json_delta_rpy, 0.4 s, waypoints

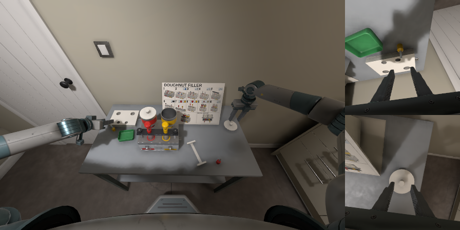R 637 -433 80, 1 0 -100, -2 -100 0, 47. L 596 421 113, 70 -6 -71, 9 100 0, 46. Base. Head 0 49. Camera 133 0 703, 66 0 -75, 0 -100 0

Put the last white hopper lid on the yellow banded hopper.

{"right": {"position": {"x": -1.2, "y": 2.6, "z": -53.5}, "rotation": {"roll": 0.0, "pitch": 0.2, "yaw": 0.0}}, "left": {"position": {"x": 0.0, "y": 0.0, "z": 0.1}}, "base": {"forward": 0.3, "left": -0.1, "turn_left": 0.0}, "head": {"pan": -0.1, "tilt": -0.1}}
